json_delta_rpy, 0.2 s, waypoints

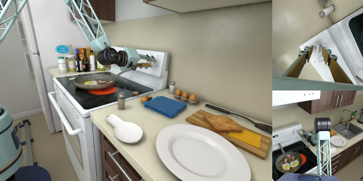R 935 -309 1122, 99 -1 -15, -11 64 -76, 44. Base. Camera 252 -937 1259, 62 70 -35, 76 -65 4

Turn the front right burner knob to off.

{"arm": {"position": {"x": 9.2, "y": 0.1, "z": -0.1}, "rotation": {"roll": -0.2, "pitch": -0.2, "yaw": 0.3}}}
